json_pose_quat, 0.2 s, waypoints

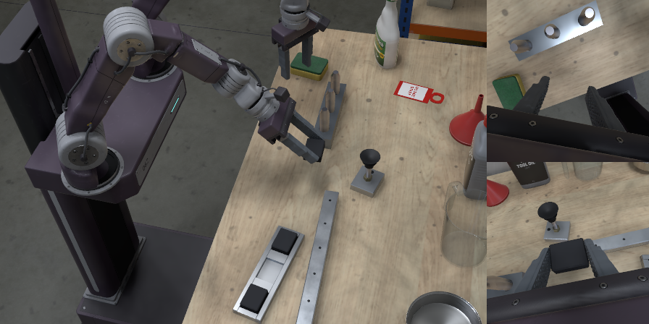R 543 -7 141, 71 1 -70, 2 -100 0, 53. L 445 227 166, 0 0 -100, -58 -81 0, 59. Camera 759 -1033 1321, -23 61 -76, 96 28 -7
{"right": {"position": [0.543, -0.007, 0.141], "rotation": [0.002, -0.923, -0.012, -0.385], "gripper": 0.053}, "left": {"position": [0.445, 0.227, 0.166], "rotation": [0.001, -0.952, 0.305, 0.001], "gripper": 0.059}}

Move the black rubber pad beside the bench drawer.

{"right": {"position": [0.520, 0.000, 0.078], "rotation": [0.009, -0.925, -0.025, -0.378], "gripper": 0.048}, "left": {"rotation": [-0.001, -0.951, 0.310, -0.001]}}
